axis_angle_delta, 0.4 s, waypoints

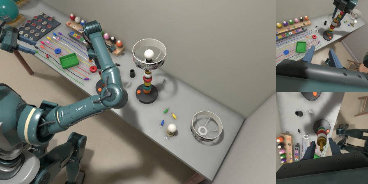R 419 -322 237, 0 0 -100, -100 -6 0, 44. L 356 -30 327, 33 -63 -71, -89 -46 0, 47. Base. Camera -169 -676 1026, 51 14 -85, 26 -97 -1

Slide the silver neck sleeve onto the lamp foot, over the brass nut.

right position: 0.0 0.0 1.9; rotation: 0.41 -0.70 -0.58 0.4
left position: 0.0 -0.1 -0.1; rotation: 0.60 0.57 -0.56 0.1
base: 0.0 0.0 0.0
